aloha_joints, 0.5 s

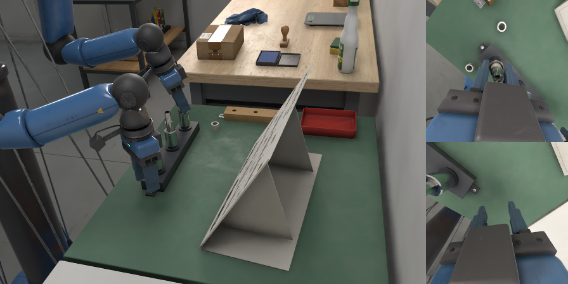R joints -18 -6 112 0 -107 -31, 380 -120 92, 0 0 -100, 75 -66 0, 46. L joints -10 -19 125 -12 -93 42, 364 214 110, 25 17 -95, 56 -83 0, 33. Torso joints 761. Base. Camera 744 -810 669, -23 81 -54, 97 24 -7
[-0.167, -0.333, 2.188, -0.208, -1.630, 0.728, 0.35, -0.307, -0.103, 1.963, 0.002, -1.861, -0.541, 0.49, 0.761, 0.000, 0.000, 0.000]

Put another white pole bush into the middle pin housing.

[-0.169, -0.314, 2.276, -0.211, -1.736, 0.707, 0.49, -0.307, -0.103, 1.963, 0.002, -1.861, -0.541, 0.49, 0.761, 0.000, 0.000, 0.000]
